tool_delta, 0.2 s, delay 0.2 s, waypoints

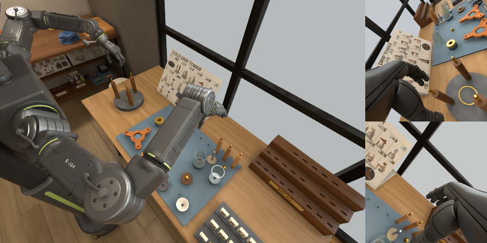R 113 485 395, 0 100 0, 74 0 67, 81, tips 13 -10 103, 18 89 104, 3 90 105, -11 90 102, -24 88 86. L -365 558 863, 0 100 0, -95 0 30, 59, tips 13 -4 104, 20 -76 105, 5 -75 105, -8 -33 55, -18 -32 50. Base. Camera 820, 2 78 62, 100 -3 0

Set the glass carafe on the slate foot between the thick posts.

R500500500500500500500 L488483491500499461501t500500500i500500500m500500500r500500500l500500499 B500500500
